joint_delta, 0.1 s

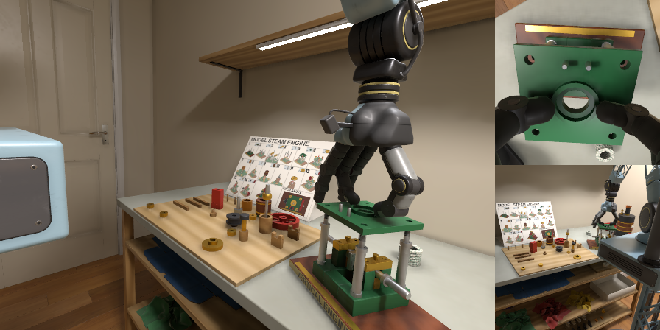R joints 31 28 9 118 -9 35 -74, 571 -231 972, -2 -1 -100, 52 85 -2, 40, tips 0 -35 160, 30 95 176, 0 29 161, -30 95 176. Torso joints 546. Camera 132 -349 1096, 73 66 -15, 68 -74 5

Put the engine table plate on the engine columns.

R492502494500493498509485t500525486i500500500m500464477r500500500
